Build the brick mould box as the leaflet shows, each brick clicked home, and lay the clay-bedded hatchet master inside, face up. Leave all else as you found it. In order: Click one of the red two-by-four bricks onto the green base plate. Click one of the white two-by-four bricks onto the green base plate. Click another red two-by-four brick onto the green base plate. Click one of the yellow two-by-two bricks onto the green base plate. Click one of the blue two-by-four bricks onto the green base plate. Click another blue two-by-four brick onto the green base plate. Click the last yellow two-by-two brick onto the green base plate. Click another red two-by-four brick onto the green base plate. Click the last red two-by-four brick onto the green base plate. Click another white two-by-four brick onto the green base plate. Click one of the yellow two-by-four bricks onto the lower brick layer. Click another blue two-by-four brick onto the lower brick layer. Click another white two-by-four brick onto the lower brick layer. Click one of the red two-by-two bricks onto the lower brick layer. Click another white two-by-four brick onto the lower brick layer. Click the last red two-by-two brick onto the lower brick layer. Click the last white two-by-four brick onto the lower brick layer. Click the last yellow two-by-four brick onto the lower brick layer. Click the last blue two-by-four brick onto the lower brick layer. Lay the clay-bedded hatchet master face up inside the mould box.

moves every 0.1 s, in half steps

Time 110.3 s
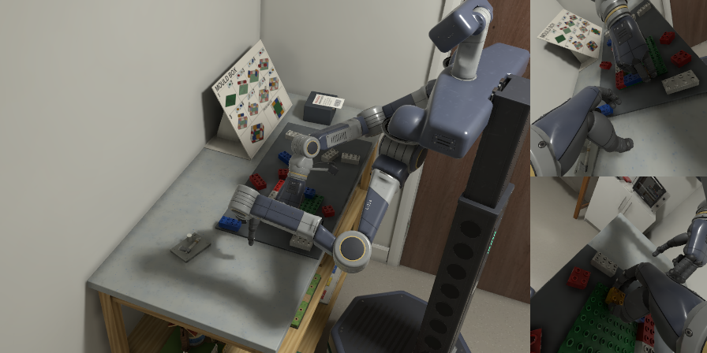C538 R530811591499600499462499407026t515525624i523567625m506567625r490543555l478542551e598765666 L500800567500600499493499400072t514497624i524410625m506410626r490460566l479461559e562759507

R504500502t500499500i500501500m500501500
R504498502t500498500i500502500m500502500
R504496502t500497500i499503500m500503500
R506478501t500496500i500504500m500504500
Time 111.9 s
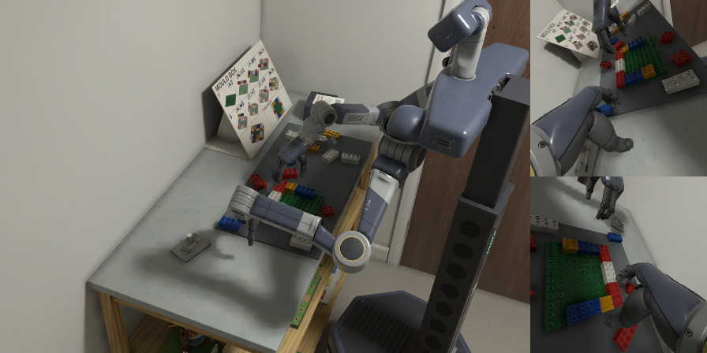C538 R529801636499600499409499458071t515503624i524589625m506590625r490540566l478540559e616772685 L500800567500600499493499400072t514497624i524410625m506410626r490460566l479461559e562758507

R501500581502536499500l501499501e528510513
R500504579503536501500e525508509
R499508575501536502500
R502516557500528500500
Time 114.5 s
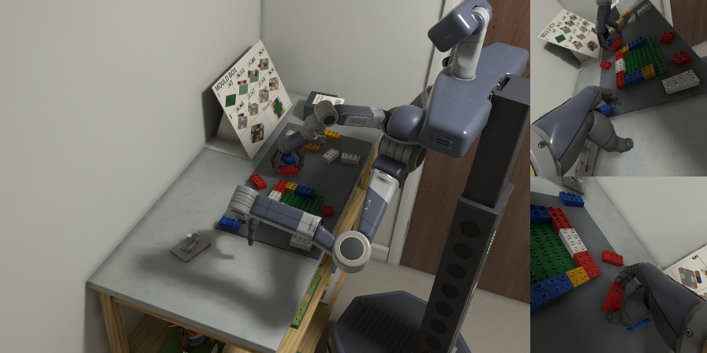C538 R529807656500600500400500491058t515510625i524583625m507583625r490540563l479539557e626777685 L500800567500600499493499400072t514497624i524410625m506410626r490460566l479461559e562758507

R511444491500482500500t502531494i498482498m499484497r500500497e484476523
R517454479500474500500r500500497l501501498
R525470469500468500500r500500497l500500498
R529484461500464500500
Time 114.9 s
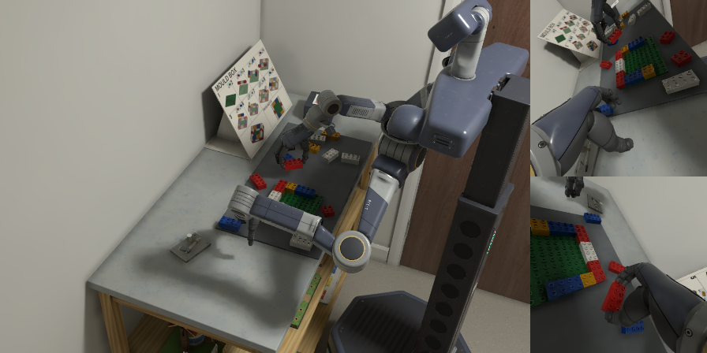C538 R533798649500600500406500466058t515510625i523583625m506583625r490540560l479539554e624774689 L500800567500600499493499400072t514497624i524410625m506410626r490460566l479461559e562758507

R532490457500464500500r500501497l500500498
R532496457500466500500
R533498459500466500500
R533500459499466498500r499501498l500501499
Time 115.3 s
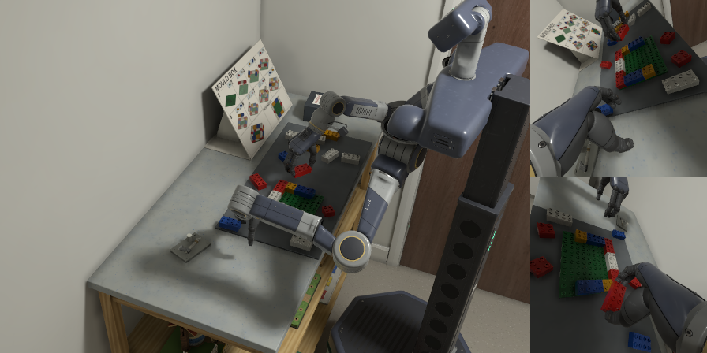C538 R539798641500600500416500445058t515510625i523583625m506583625r490541557l479540552e625774689 L500800567500600499493499400072t514497624i524410625m506410626r490460566l479461559e562758507

R531500460497466499500
R530498458498464501500
R532498457500464500500t501531494r500502499l500501499
R532500457500466500500e488492503
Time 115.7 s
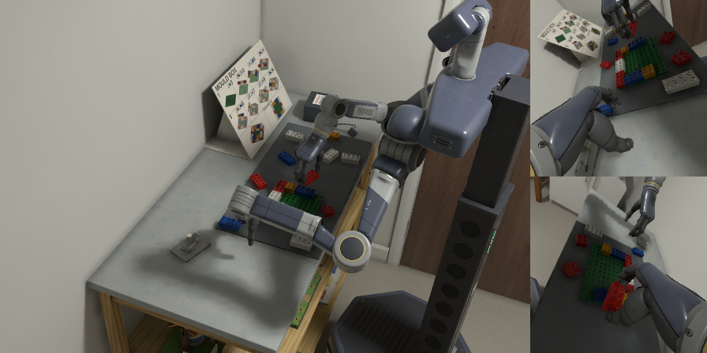C538 R547798630500600500437500423058t515510625i523583625m506583625r490543556l478541551e623773689 L500800567500600499493499400072t514497624i524410625m506410626r490460566l479461559e562759507

R533502459500466500500
R531506460500466500500
R529510464500468500500
R521516474500474500500
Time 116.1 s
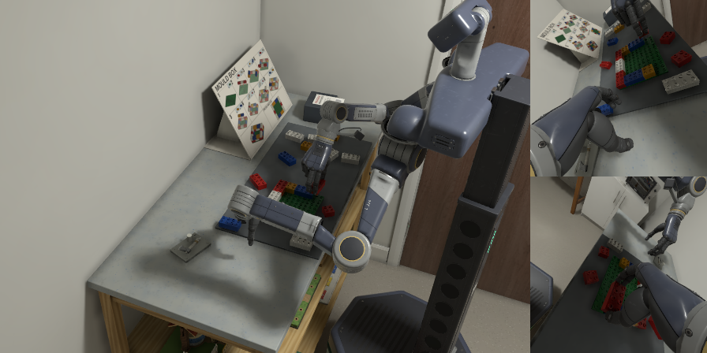C538 R552799623500600500455500411058t515510624i523583625m506583625r490543556l478541551e621773689 L500800567500600499493499400072t514497624i524410625m506410626r490460566l479461559e562759507

R513518484499482498500
R507516493
R504514499500498500500
R504510502
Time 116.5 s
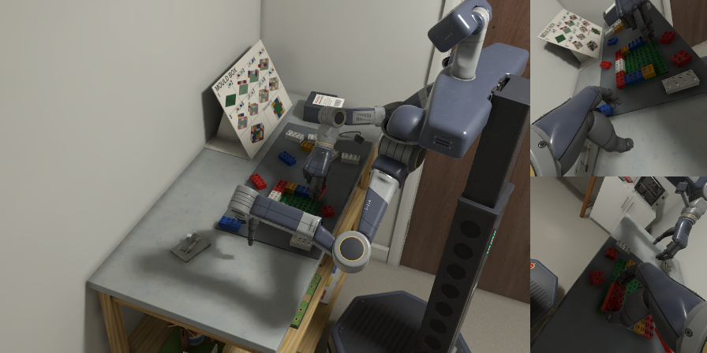C538 R553803621500600500460500408058t515510624i523583625m506583625r490543556l478541551e621774687 L500800567500600499493499400072t514497624i524410625m506410626r490460566l479461559e562759507

hold
R501500502
hold
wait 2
R500504500
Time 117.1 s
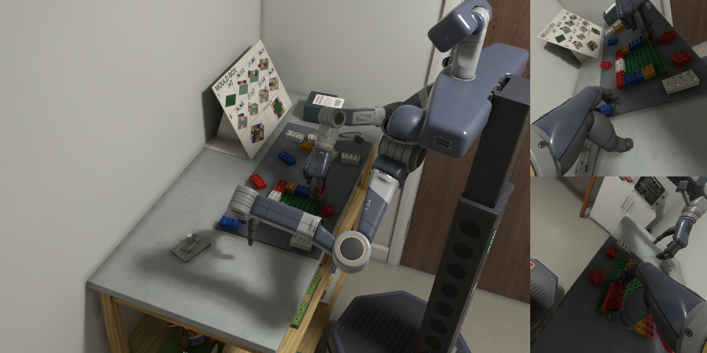C538 R552804621500600500460500408058t515510624i523583625m506583625r490543556l478541551e622774687 L500800567500600499493499400072t514497624i524410625m506410626r490460566l479461559e562759507

R499508498
R499514498
R500520500
R501518502
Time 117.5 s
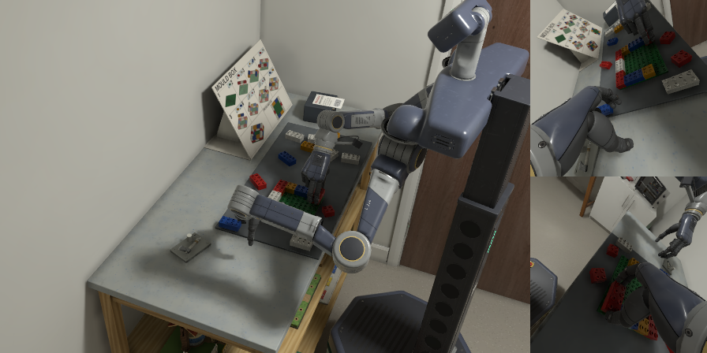C538 R552807621500600500460500408058t515510624i523583625m506583625r490543556l478541551e622775686 L500800567500600499493499400072t514497624i524410625m506410626r490460566l479461559e562759507

R499514503
R499510503
R501506502
R502504506
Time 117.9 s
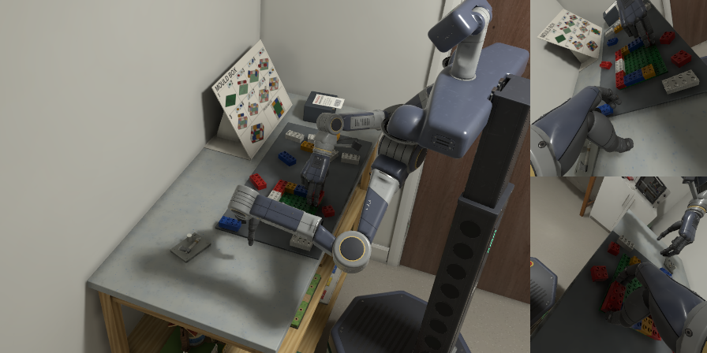C538 R552809621500600500460500408058t515510624i523583625m506583625r490543556l478541551e623776686 L500799567500600499493499400072t514497624i524410625m506410626r490460566l479461559e562759507

R503502508
R499502498
R498502489
R501504494
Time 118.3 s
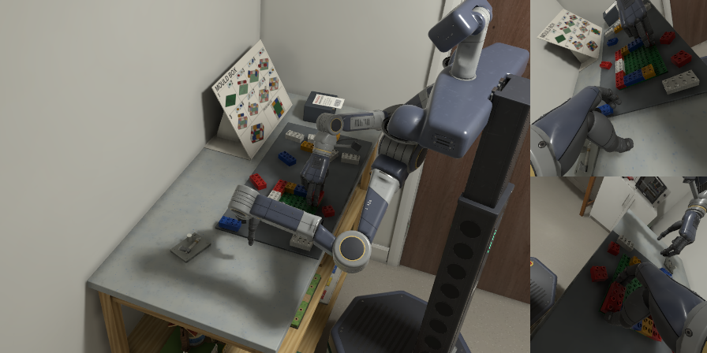C538 R551810621500600500460500408058t515509624i523581625m506582625r490543556l478541551e622775686 L500799568500600499493499400072t514497624i524410625m506410626r490460566l479461559e562759507

R504504502
R506504506
hold
hold
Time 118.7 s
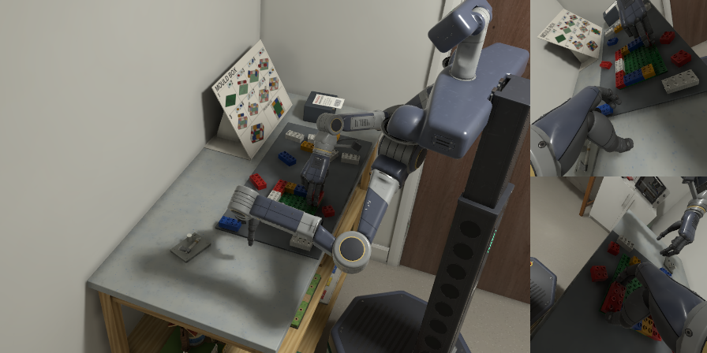C538 R551810621500600500460500408058t514509624i523582625m506582625r490543556l478541551e623776686 L500800567500600500493500400072t514497624i524410625m506410626r490460566l479461559e562759507

Rt503533494i499484498
hold
R503498501
R504494502
R503492501
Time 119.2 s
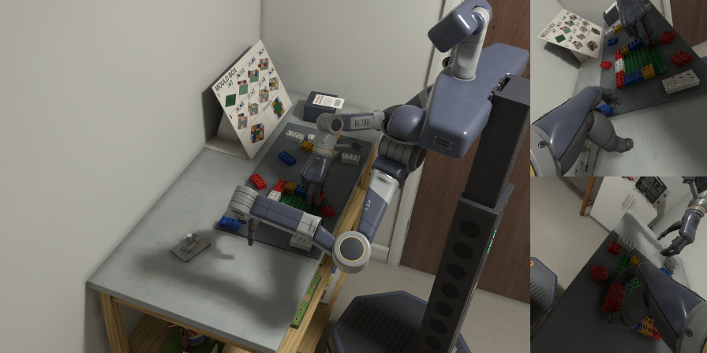C538 R551810622500600500460500408058t514509624i524582625m506582625r490543556l478541551e623776686 L500800567500600499493499400072t514497624i524410625m506410626r490460566l479461559e562759507

R503494501498500501500
R503500501
R501504502
R503504505
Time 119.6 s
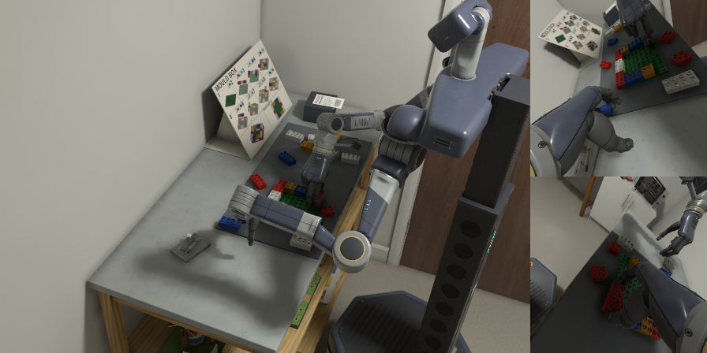C538 R551809622500600499460499408058t515509624i524582625m506582625r490543556l478541551e623776686 L500799567500600499493499400072t514497624i524410625m506410626r490460566l479461559e562759507

R504502507
R501502497
R497502488
R500502493e492494503
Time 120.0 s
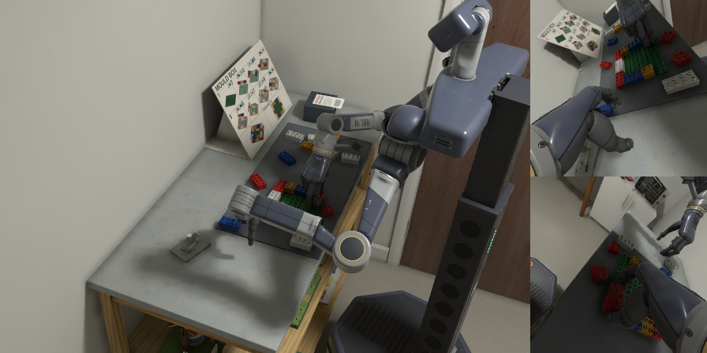C538 R551810621500600499460499408058t515509624i524581625m506582625r490543556l478541551e623776685 L500799567500600499493499400072t514497624i524410625m506410626r490460566l479461559e562759507

R505504504
hold
hold
hold
R505500504t501525497i499487499m500489498
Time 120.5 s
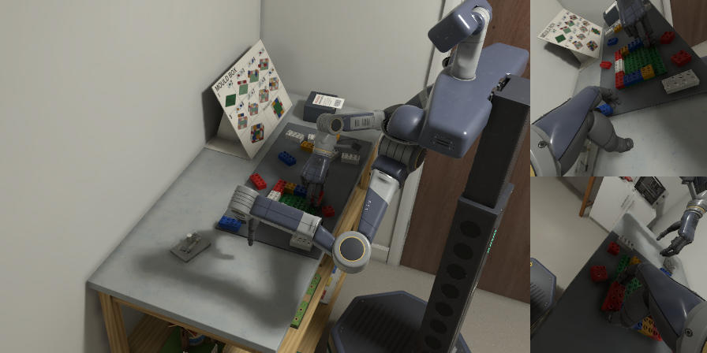C538 R551810621500600499460499408058t515510624i523582625m506582625r490543556l478541551e623776686 L500800567500600499493499400072t514497624i524410625m506410626r490460566l479461559e562759507

R504498502t500508500i500496500m500496500
R503496501t500499500i500501500m500501500
Rt500498500i500502500m500502500
Rt500497500i500503500m500503500
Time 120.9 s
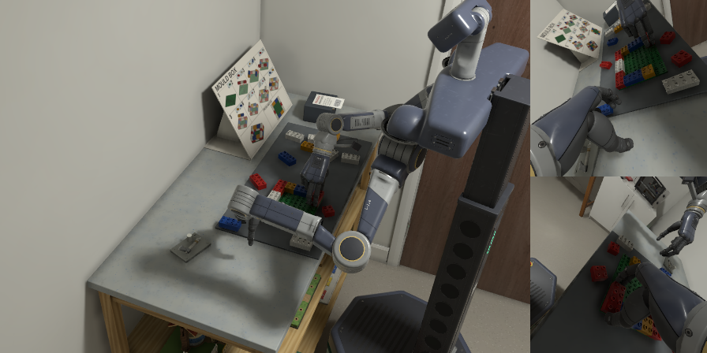C538 R551809621500600499460499408063t515507624i524585626m506585626r490543556l478541551e623775686 L500800567500600499493499400072t514497624i524410625m506410626r490460566l479461559e562759507

R503494501t500497500i500504500m500504500
R503482501t500495500i500505500m500505500r500498504l500500503
R503472501t500497500r500499503l500499503
R503478501t500499500r500498506l501498506
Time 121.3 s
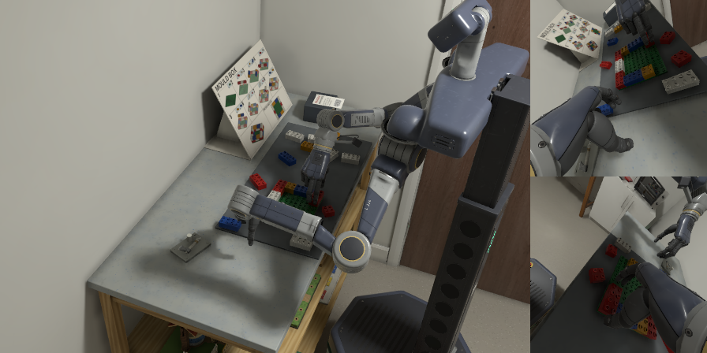C538 R551806622500600499460499408072t515503624i524589626m506590626r490542559l478541554e622774687 L500800567500600499493499400072t514497624i524410625m506410626r490460566l479461559e562759507

Rr500499504l500499503
Rr500500504l500500503
Rt500504500i500497500m500496500r500499504l501499503
Rt500512500i500489500m500488500l501499503
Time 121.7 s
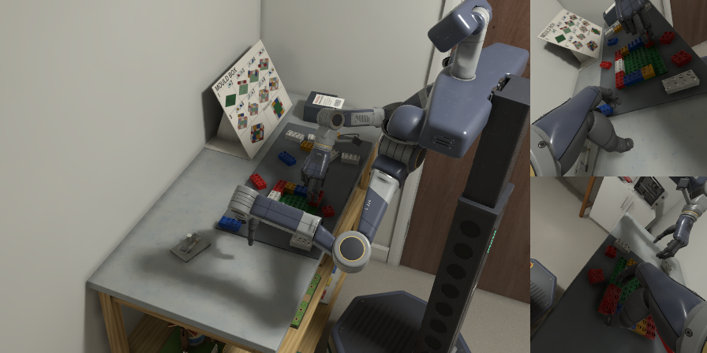C538 R551805621500600499460499408067t515505624i524588626m506587626r490541565l479539558e621774687 L500800567500600499493499400072t514497624i524410625m506410626r490460566l479461559e562759507

Ri500489500m500488500
Rt500511500i500489500m500488500
Rt500510500m500494500
Ri500494500m500494500
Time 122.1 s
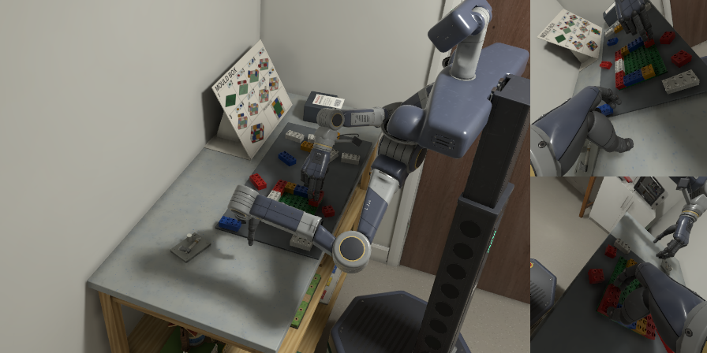C538 R551805621500600499460499408040t515520625i524575626m506574626r490540566l479539560e621774687 L500800567500600499493499400072t514497624i524410625m506410626r490460566l479461559e562759507

Rt500503500i500495500
Ri500498499m500498499
Rt501507499i500495499m500496499r500500499l500500499
R503504501t500501500i500499500m501500500r500500501l501500500
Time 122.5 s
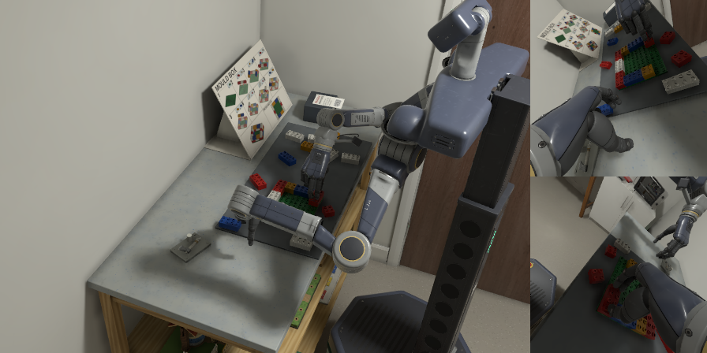C538 R551805621500600499460499408030t515525624i524569625m506569625r490540565l479539559e621774687 L500800567500600499493499400072t514497624i524410625m506410626r490460566l479461559e562759507

R501512502m500501500r500500501l500500501
R501518502i500502500l500500501
R503530501
R501536502m500502501
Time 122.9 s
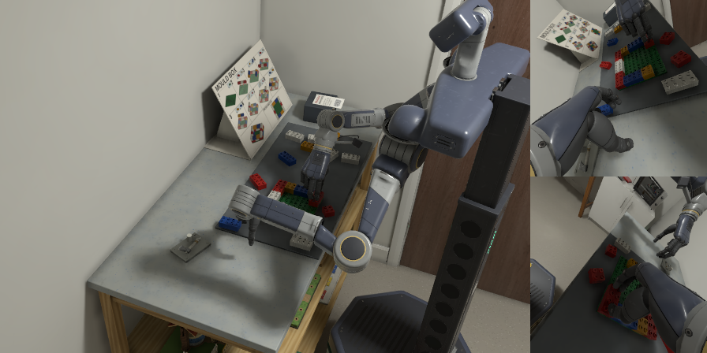C538 R551806621499600499460498408031t515524624i523569624m506570625r490540566l479539560e622775687 L500799567500600499493499400072t514497624i524410625m506410626r490460566l479461559e562758507

R502540503i500503501
R504540502502500499500t500498501
Rt500500501i500501500m500499500r500500499l500500499
Rt500505500i500498500m500497499r500500497l501500498
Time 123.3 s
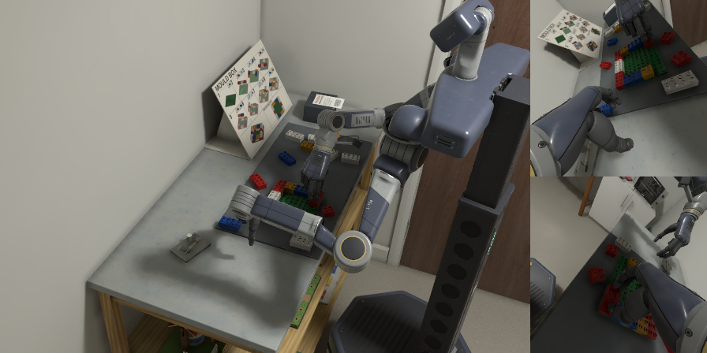C538 R551807621499600500460500408031t515524623i523570625m506570625r490540566l478539559e622774687 L500799567500600499493499400072t514497624i524410625m506410626r490460566l479461559e561758507

Rl501500497
R504534502t500506499r500500497 L501498504500498500500
R503514501m500499500r500500497l501500497 L499498520500494500500
R501492502t500505500 L500500540500492500500
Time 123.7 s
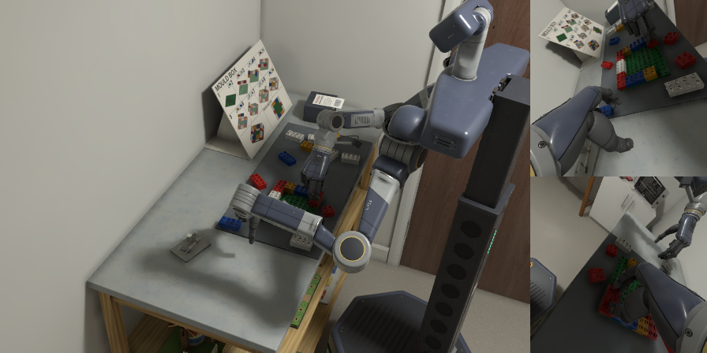C538 R551807621500600500460500408025t515529623i523569625m506568624r490540562l479539556e621775686 L500800570500600499496499400072t514497624i524411625m506410626r490460566l479461559e561759507

R504476514500498500500t500500501i500500501m500501500r500500499l500500499 L503500565500486500500
R507466532499496503500t500494501i500503500m500504501r500500502l500500502 L507498587500482500500e480506520
R508472559499494503500t500491501i500505500m500506501 L510498599501480502500e473504525
R509484585500494500500r500500502 L508498603501478502500
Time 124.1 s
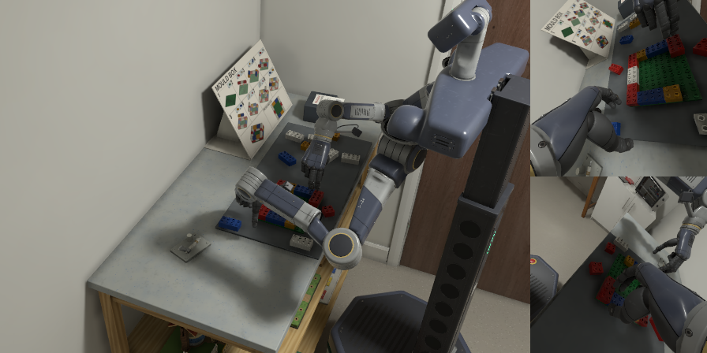C538 R552801631499600500463500407035t515523624i523572625m506572625r490540563l479539557e623773690 L501800590500600500510499400072t514497624i524410625m506410626r490460566l479461559e557761512

R509494600500494500500r500500502l500500502e528488534 L506500604501476502500
R508498605500492500500e528484534 L504500603501476502500
R508500605500492500500r500500502 L505500602500478500500
R509500604502492499500l500500501 L507500601500478500500
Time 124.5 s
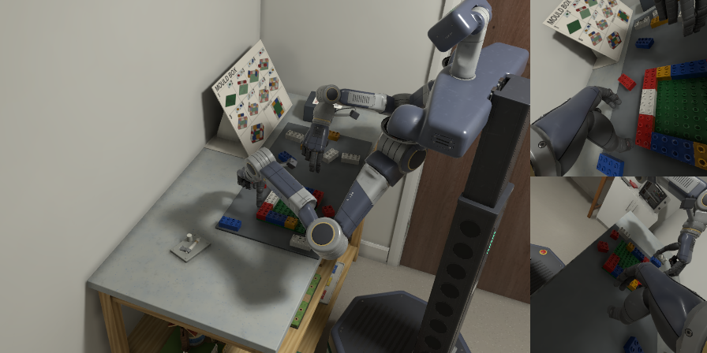C538 R553801654499600499468499405038t515520624i523573625m506574625r491540566l479539559e630771697 L502800613501600499527499404072t514497624i524410625m506410626r490460566l479461559e548762522

R509500604502492499500 L507500601501478502500
R509500604500492500500 L505500602501478502500
R509500604500492500500 L506504599501478502500e459496573
R509500604502492499500 L506508592501478502500e465496571
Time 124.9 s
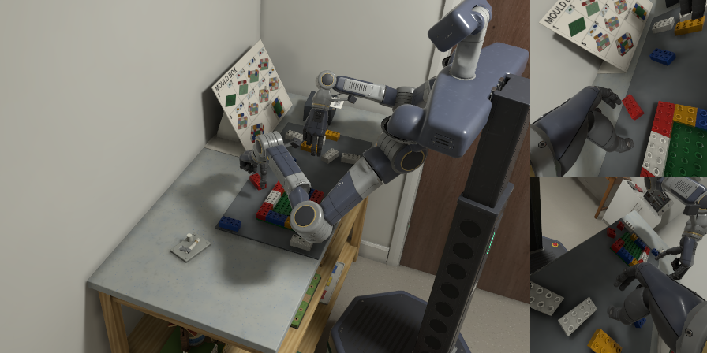C538 R555801678499600499475499403038t515520624i523573625m506574625r491540566l479539559e633767702 L503801635500600499542499409072t514497624i524410625m506410626r490460566l479461559e539762537

R508498605502492499500 L505516569503482501500e481502558
R508498603500492500500 L503522544503488501500
R508502598500492500500 L502522518500494500500
R508506591502492499500 L502516503
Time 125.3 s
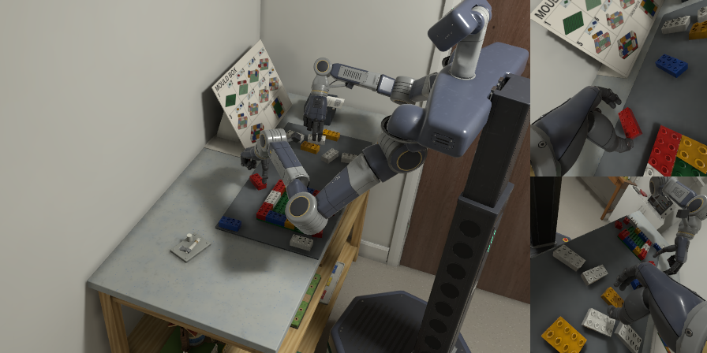C538 R557801701500600499480499402038t515520624i523573625m506574625r491540566l479539559e631759707 L503805644500600500549499413072t514497624i524410625m506410626r490460566l479461559e537763546

R506516570503494501500 L502510499
R504522545503496501500 L502508496
R503522522e489488505 L502504496
R502516506
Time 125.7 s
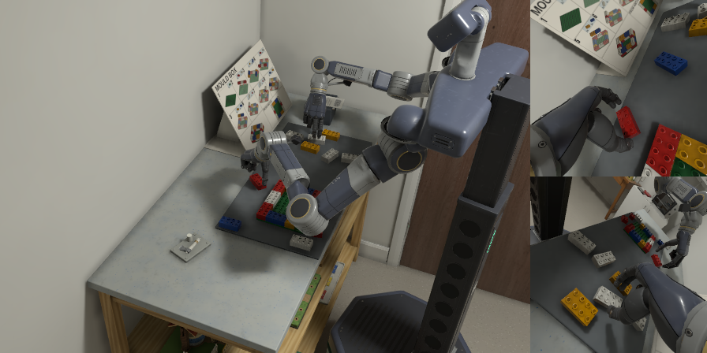C538 R557806710500600500483500401038t515520624i523573625m506574625r491540566l479539559e628755709 L503807644500600500549500413072t514497624i524410625m506410626r490460566l479461559e537764546

R502510499 L502498499
R502506496
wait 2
R502500499
hold
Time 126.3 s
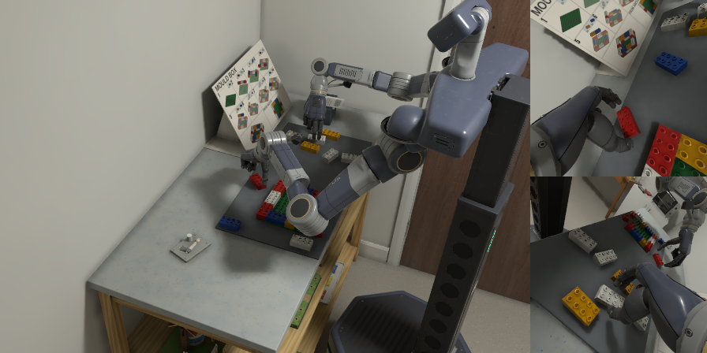C538 R557807710500600500483500401038t515520624i523573625m506574625r491540566l479539559e628756708 L503807644500600500549500413072t514497624i524410625m506410626r490460566l479461559e537764546

hold
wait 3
R501498494 L501500497
hold
hold
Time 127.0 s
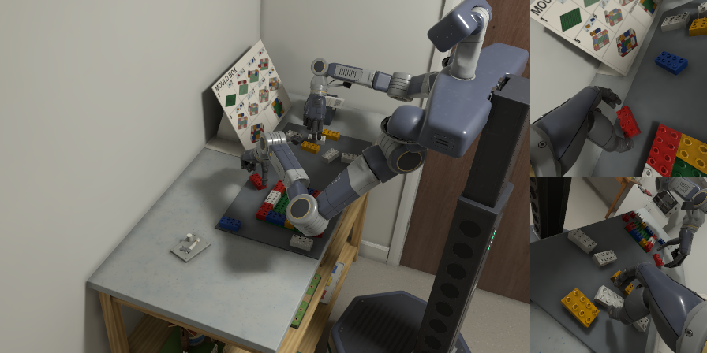C538 R557807709500600500483500401038t515520624i523573625m506574625r491540566l479539559e628756708 L503807644500600500549500413072t514497624i524410625m506410626r490460566l479461559e537764546

hold
L503504501501500502500
L504510499
L503516498
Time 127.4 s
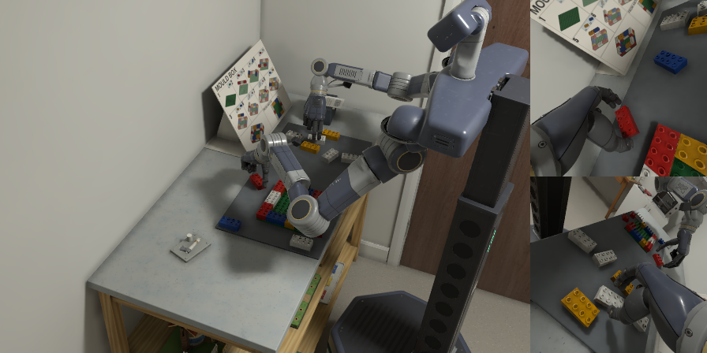C538 R557807709500600500483500401038t515520624i523573625m506574625r491540566l479539559e628756708 L503809644500600500549500413072t514497624i524410625m506410626r490460566l479461559e538765546

L502520499t501495500i500505500m500504499
L502518499i500506500m500505499
R502500499 L502510499t500495500i500506500m500505500
Lt500495500i500506500m500505500
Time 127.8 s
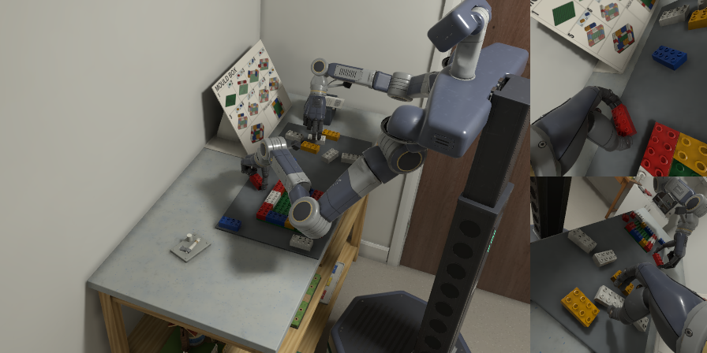C538 R557807709500600500483500401038t515520624i523573625m506574625r491540566l479539559e628756708 L503812644500600500549500413061t515492624i524416625m506415625r490460566l479461559e539767546

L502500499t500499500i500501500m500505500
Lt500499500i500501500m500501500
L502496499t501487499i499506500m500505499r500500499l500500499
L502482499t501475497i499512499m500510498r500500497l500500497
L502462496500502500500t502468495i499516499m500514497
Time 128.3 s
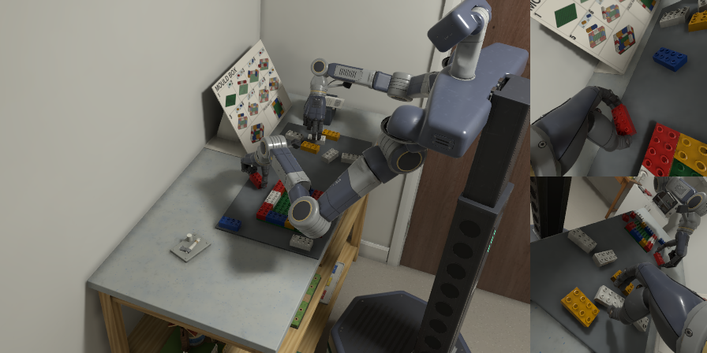C538 R557807709500600500483500401038t515520624i523573625m506574625r491540566l479539559e628756708 L503810644500600500549500413058t515490624i524417625m506417625r490460564l479460557e539766546

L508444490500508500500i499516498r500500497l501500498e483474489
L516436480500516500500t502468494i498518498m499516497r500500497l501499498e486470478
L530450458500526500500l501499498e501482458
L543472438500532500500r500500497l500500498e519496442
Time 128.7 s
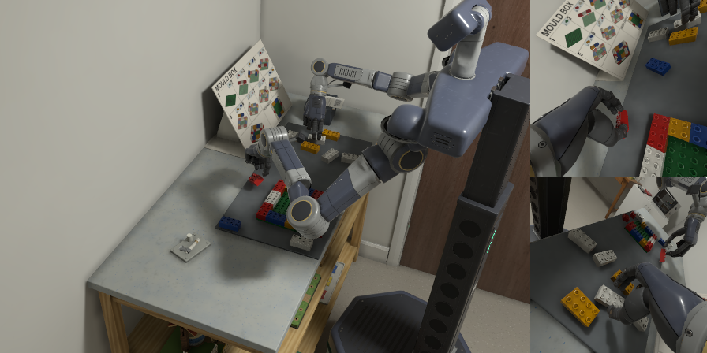C538 R557807709500600500483500401038t515520624i523573625m506574625r491540566l479539560e628756708 L508798637499600500535501406018t516464620i522432624m506430623r490460561l479460555e537761540

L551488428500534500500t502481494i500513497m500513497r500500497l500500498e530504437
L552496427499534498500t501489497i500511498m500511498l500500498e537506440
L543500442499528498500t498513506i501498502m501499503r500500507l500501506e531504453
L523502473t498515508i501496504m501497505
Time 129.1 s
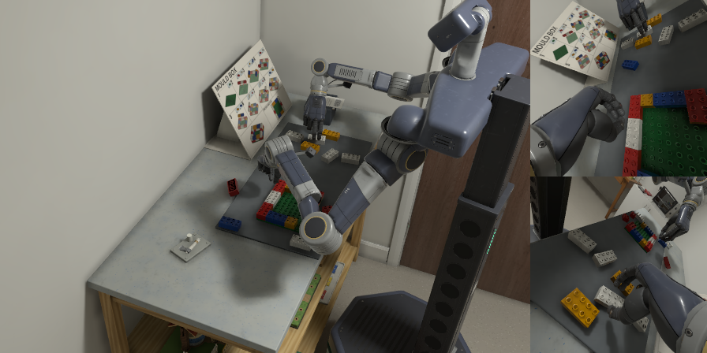C538 R557807709500600500483500401038t515520624i523573625m506574625r491540566l479539559e628756708 L517797623499600500514501401008t516461621i523438624m506437623r490461563l479461556e545762527

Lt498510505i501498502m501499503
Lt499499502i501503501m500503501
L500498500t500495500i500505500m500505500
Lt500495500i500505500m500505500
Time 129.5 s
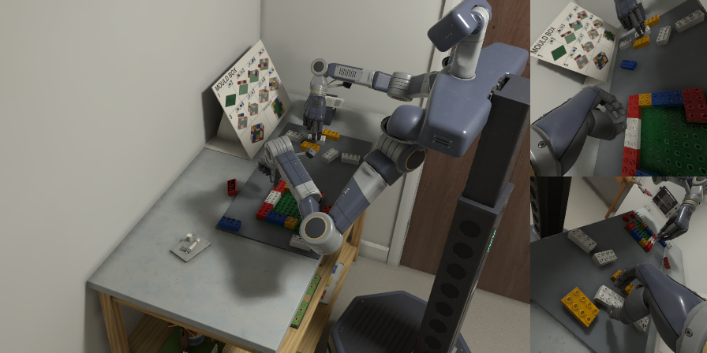C538 R557807709500600500483500401038t515520624i523573625m506574625r491540566l479539560e628756708 L517798624500600500514500401008t515463624i524441626m507440625r490460566l479461559e545763526

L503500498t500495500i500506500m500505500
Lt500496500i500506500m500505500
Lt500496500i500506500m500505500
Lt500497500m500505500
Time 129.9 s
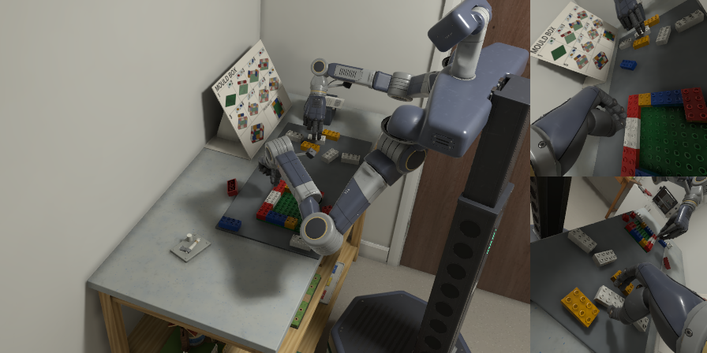C538 R557807709500600500483500401038t515520624i523573625m506574625r491540566l479539559e628756708 L517798624500600500514500401000t515459625i524448626m507446625r490460566l479461559e545763526

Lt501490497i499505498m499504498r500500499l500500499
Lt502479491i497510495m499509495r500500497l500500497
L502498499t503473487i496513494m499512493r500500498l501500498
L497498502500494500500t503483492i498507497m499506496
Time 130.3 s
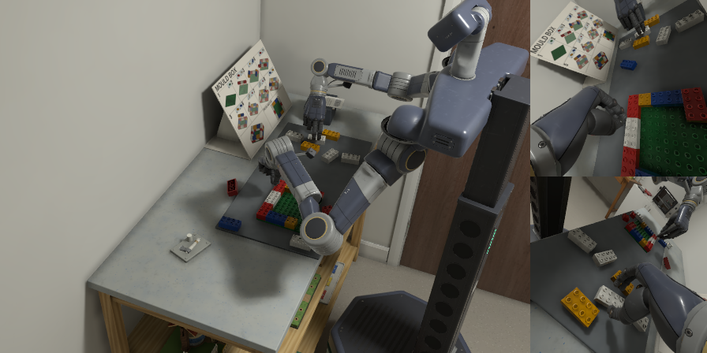C538 R557807709500600500483500401038t515520624i523573625m506574625r491540566l479539559e628756708 L517798624500600500515500401000t515454623i523449625m508449624r490460564l479461557e545763526

L491498504501488497500t501505499i501493500m499492500r500500501l500500501
L482500505501478494500t500523501i501480501m500480502r500500502l500500502
L474500508500470493500i501482501m500483502
L471500507499466491500t500520501i500485500m500486501
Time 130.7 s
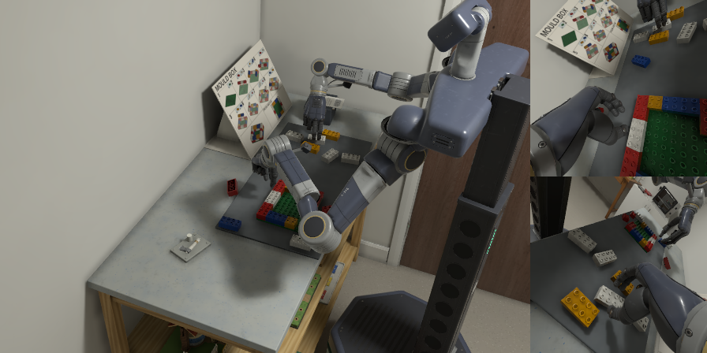C538 R557807709500600500483500401038t515520624i523573625m506574625r491540566l479539559e628756708 L512798625505600500533499406028t515474624i525431626m506431626r490460566l479461559e544763528

L469500508499464491500
L469500508497464492500t500504500
L469500508497464492500e481492522
L468500509497464492500
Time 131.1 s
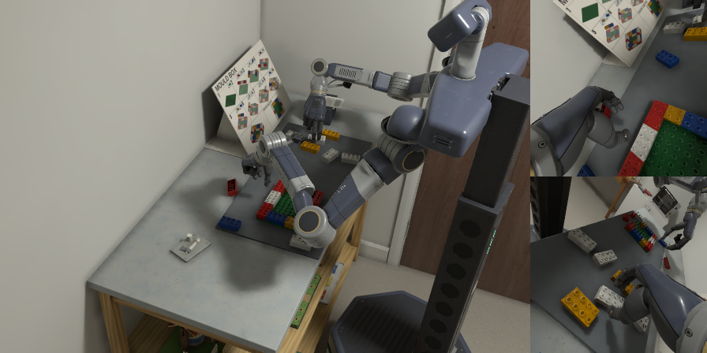C538 R557807709500600500483500401038t515520624i523573625m506574625r491540566l479539559e628756708 L505798627512599501558494418039t515480624i524426625m506426626r490460566l479461559e541763533

L469500508496464491500
L469498508496464491500
L469500508494464492500
L469500508494464492500
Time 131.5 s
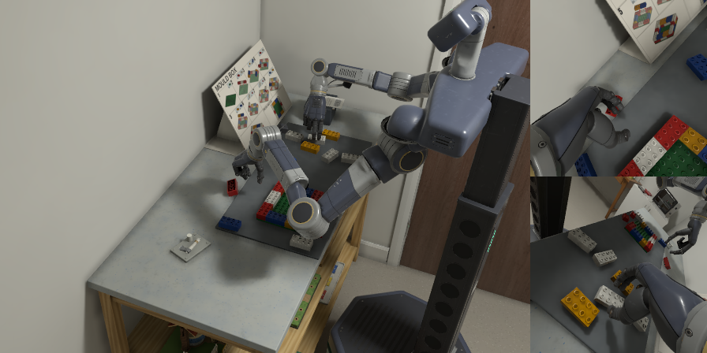C538 R557807709500600500483500401038t515520624i523573625m506574625r491540566l479539560e628756708 L498799629519598501577486438039t515480624i524426625m506426626r490460566l479461559e537761539

L469500508494464492500
L468498509492464491500e475478538
L471500510492464491500e473474542
L469500508492466491500
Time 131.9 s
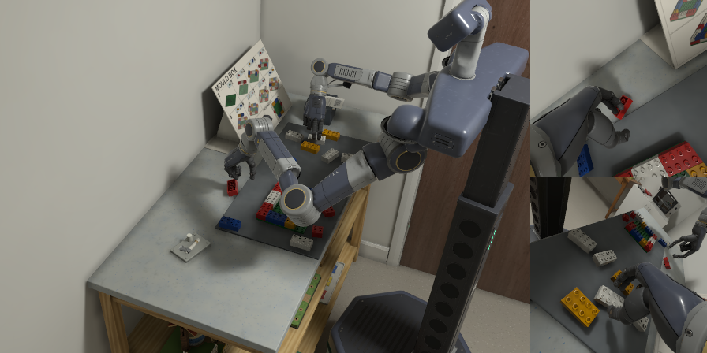C538 R557807709500600500483500401038t515520624i523573625m506574625r491540566l479539559e628756708 L491799632526597502590477463039t515480624i524426625m506426626r490460566l479461559e532757547

L469500508492466491500
L469500508490464492500
L469500508489466491500
L471504507489468491500
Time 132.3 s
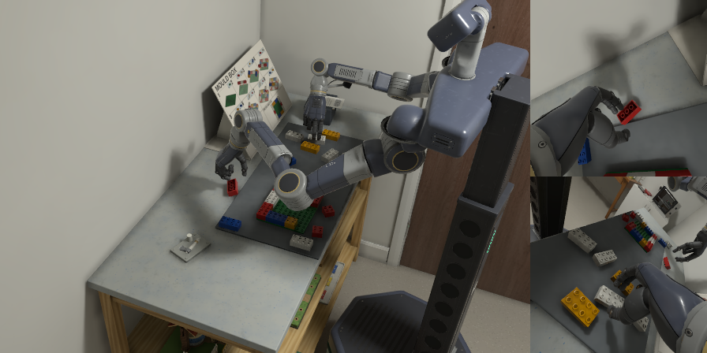C538 R557807709500600500483500401038t515520624i523573625m506574625r491540566l479539559e628756708 L484799634533594502594467489039t515480624i524426625m506426626r490460566l479461559e529753558

L474510508490468492500
L482522505492476496500
L491530501496488498500
L499528498499496498500
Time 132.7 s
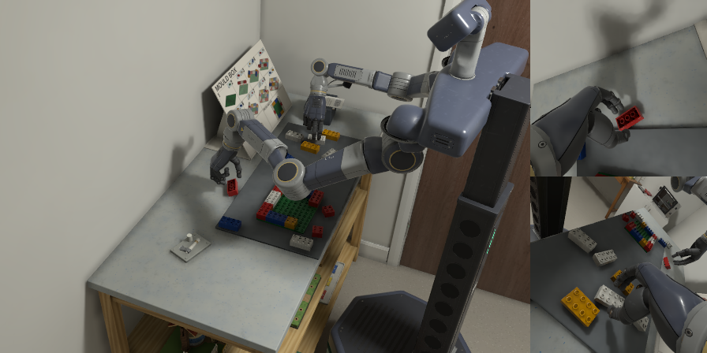C538 R557807709500600500483500401038t515520624i523573625m506574625r491540566l479539559e628756708 L481805635536593503593463505039t515480624i524426625m506426626r490460566l479461559e528751566

L502518499
L502510499
L502506499
hold
